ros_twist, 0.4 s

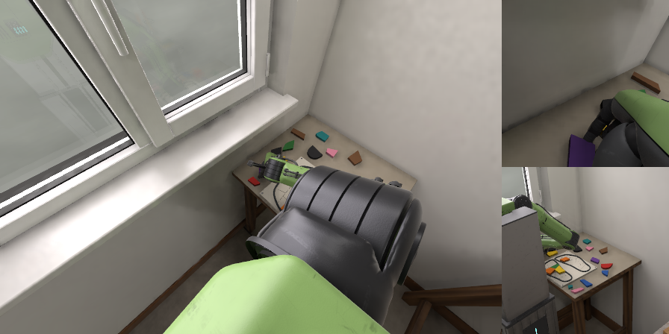R 374 -446 19, 27 10 -96, 35 -94 0, 36, tips 15 11 125, 15 80 126, 7 43 69, -10 41 61. Base. Head -49 56. Camera 97 -54 732, 37 -43 -82, -75 -66 0

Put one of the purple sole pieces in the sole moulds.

twist: {linear: {x: -0.027, y: 0.003, z: 0.069}, angular: {x: -0.03, y: -0.02, z: -0.13}}
gripper: {position: 0.020}
thumb: {thumb_x: 0.000, thumb_y: 0.000, thumb_z: 0.000}
index: {index_x: 0.000, index_y: 0.000, index_z: 0.000}
middle: {middle_x: 0.000, middle_y: 0.000, middle_z: 0.000}
ring: {ring_x: 0.000, ring_y: 0.000, ring_z: 0.000}
cmd_vel: {linear: {x: 0.000, y: 0.000}, angular: {z: 0.000}}
head: {pan: 0.00, tilt: 0.00}
